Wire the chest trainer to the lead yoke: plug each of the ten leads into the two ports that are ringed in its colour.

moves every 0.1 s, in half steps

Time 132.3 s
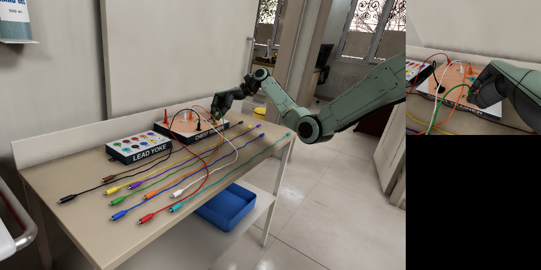C523 R522588508465582455423502563000t518543649i522568651m508555576r487552567e604570446

R500510500
R500512500
R500510500
Rt502511497i502488496
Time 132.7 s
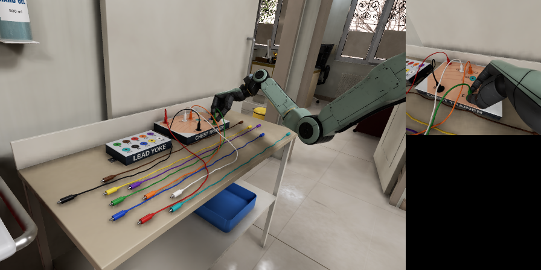C523 R522589509465582455423502563000t518543649i522568651m508555576r487552567e604570445

Rt502513496i502486495
Rt501515496i502485495
Rt502517494i503483494
R500506498t503522492i504478492
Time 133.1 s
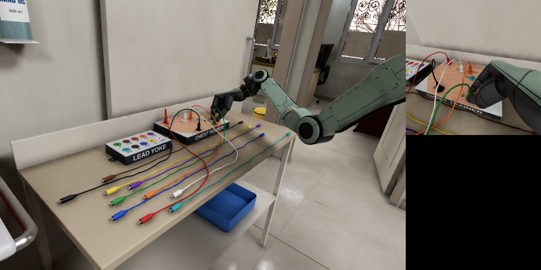C523 R522589509465582455423502563000t518544649i522568651m508555576r487552567e604571445

R502508498t503522492
R502512500i503477491
R500516498
hold
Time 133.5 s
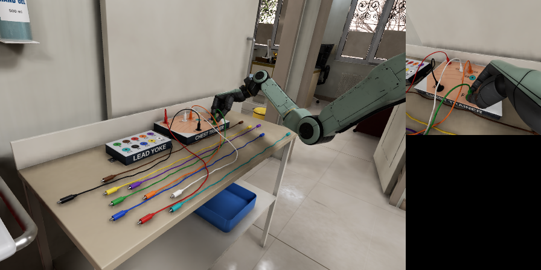C523 R522590509465582455423501563000t518544648i522568651m508555576r487552567e605571445

hold
hold
R500510498
hold
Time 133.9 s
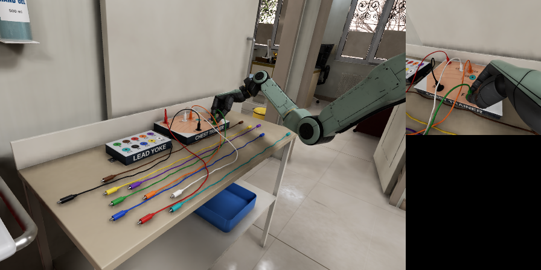C523 R522590509465582455423501563000t518544648i522568651m508555576r487552567e605571445

R500510498
hold
R500512498
R500514498
hold
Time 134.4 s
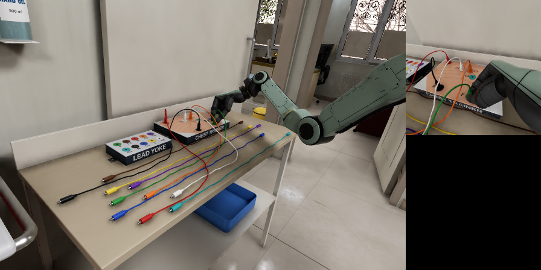C523 R522591509465582455423501563000t518544648i522568651m508555576r487552567e605571445

hold
R500514498
R501516496
hold
hold
